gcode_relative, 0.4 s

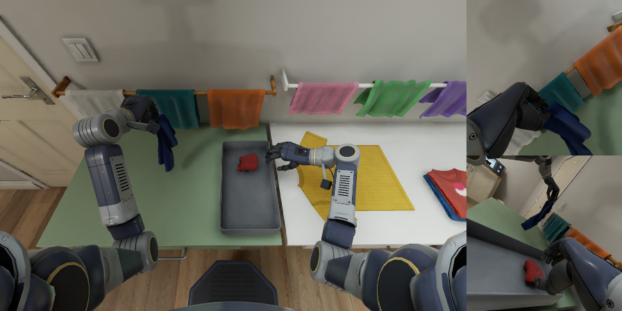R 486 -154 953, 17 44 -88, 33 82 47, 37, tips 15 21 124, 21 73 125, 4 73 125, -13 73 122, -28 76 109. L 574 263 1108, 42 -3 -91, -90 7 -42, 0, tips 16 -43 123, 19 -58 127, 4 -55 125, -13 -50 122, -28 -52 110. Base. Head 0 55. Camera 106 0 1559, 57 0 -82, 0 -100 0

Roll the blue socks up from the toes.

T1 G91 G1 X0.0 Y0.0 Z0.0 A0.0 B0.0 C0.0 S37.1
T2 M100 (thumb) -0.1 -1.0 -0.7
T2 M100 (index) 0.4 1.1 -0.7
T2 M100 (middle) -0.1 1.3 -0.4
T2 M100 (ring) 0.0 0.9 0.0
